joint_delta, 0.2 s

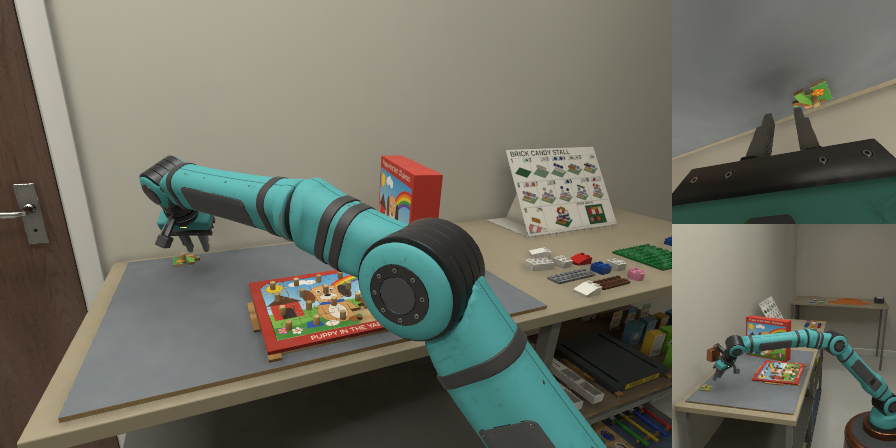R joints -53 38 52 -26 69 55, 759 771 64, 54 3 -84, -6 100 0, 28. Camera -70 429 400, 95 0 -31, 0 -100 1

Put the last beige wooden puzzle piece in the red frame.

R490557408468504492500
